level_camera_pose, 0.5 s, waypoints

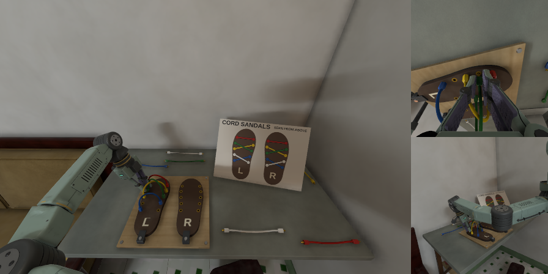R -269 548 449, 34 94 -3, 25 -6 97, 12. Base. Camera 609, 0 54 84, 100 0 0
R433637362534594497525494597012 B500500500

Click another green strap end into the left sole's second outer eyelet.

R431638363534594497524495597000
